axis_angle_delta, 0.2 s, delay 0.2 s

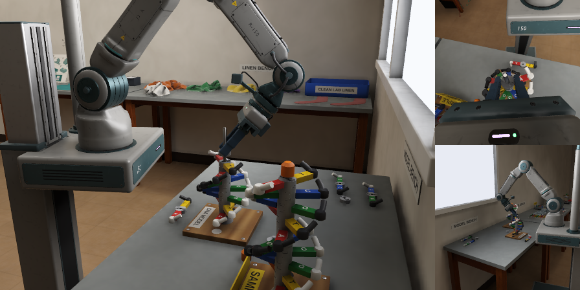R 405 -111 986, -64 -8 -76, -11 99 0, 29. Base. Camera 489 -999 1253, -11 95 -28, 99 11 -1

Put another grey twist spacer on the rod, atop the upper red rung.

position: 0.0 0.0 -1.7; rotation: 0.05 -0.98 0.20 0.3; gripper: 0.0
base: 0.0 0.0 0.0
